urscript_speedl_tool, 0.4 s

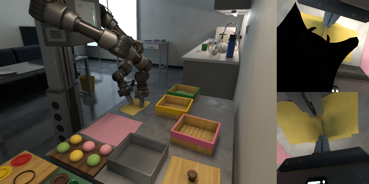R 19 533 1065, 0 100 0, 48 0 87, 2. L -52 530 1103, 42 87 -24, -48 -1 -88, 7. Base. Camera 548, 0 38 93, 100 1 0

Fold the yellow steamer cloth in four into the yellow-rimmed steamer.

speedl(in_tool([-0.010, 0.000, -0.073, 0.00, 0.00, 0.00]), a=5) # right
rq_move(243) # right
speedl(in_tool([0.046, -0.001, -0.059, 0.00, 0.00, 0.00]), a=5) # left
rq_move(252) # left
set_base([0.000, 0.000, 0.000])
